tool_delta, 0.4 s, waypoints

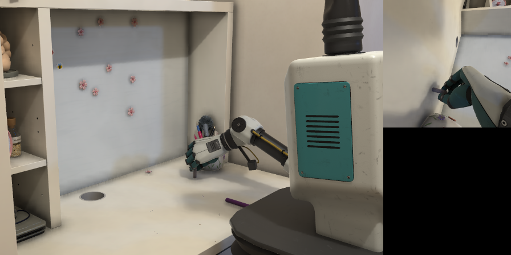R 17 475 1439, -40 64 65, -85 0 -53, 0, tips 21 34 126, 21 56 126, 5 43 114, -10 38 106, -21 42 98. Camera 513, 0 23 97, 100 -1 0

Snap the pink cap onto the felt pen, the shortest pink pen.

R487500489500500500501t501507498i500494498m500500500r500501500l500500500
